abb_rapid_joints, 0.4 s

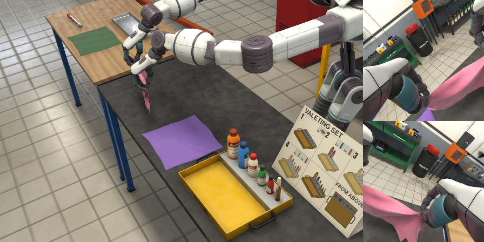R joints 96 22 -91 54 72 -52 28, 975 -105 227, 0 0 -100, 98 19 0, 0, tips 24 63 149, 30 83 153, 6 57 153. L joints 97 24 -93 66 58 -64 61, 932 109 219, -1 0 -100, -98 -18 1, 0, tips 21 -44 153, 30 -62 154, 6 -60 153. Torso joints 555. Base. Camera 755 1723 1288, 1 -78 -63, -99 6 -9
T_ROB_R: MoveAbsJ [96.4,21.5,-91.0,53.8,72.4,-52.0,27.7], vmax, fine, tool0;
T_ROB_R: g_MoveTo 0.0;
T_ROB_R: Set_thumb [23.8,63.3,149.0];
T_ROB_R: Set_index [30.0,83.3,153.3];
T_ROB_R: Set_middle [6.0,57.3,152.9];
T_ROB_L: MoveAbsJ [97.0,24.5,-93.4,66.2,57.8,-64.1,61.2], vmax, fine, tool0;
T_ROB_L: g_MoveTo 0.0;
T_ROB_L: Set_thumb [21.2,-44.4,152.7];
T_ROB_L: Set_index [29.7,-61.6,154.3];
T_ROB_L: Set_middle [5.7,-59.9,153.3];
Set_torso [555.4];
Set_base [0.0,0.0,0.0];

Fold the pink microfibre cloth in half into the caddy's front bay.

T_ROB_R: MoveAbsJ [96.5,21.3,-91.1,53.9,72.2,-52.2,28.1], vmax, fine, tool0;
T_ROB_R: Set_thumb [22.4,64.0,148.6];
T_ROB_R: Set_index [30.0,83.4,153.3];
T_ROB_R: Set_middle [6.1,56.1,152.3];
T_ROB_L: MoveAbsJ [97.0,25.0,-93.3,66.7,57.8,-63.9,61.2], vmax, fine, tool0;
T_ROB_L: Set_thumb [22.5,-56.7,148.8];
T_ROB_L: Set_index [29.4,-54.5,151.7];
T_ROB_L: Set_middle [6.1,-59.1,152.6];
Set_base [-5.1,18.6,5.9];
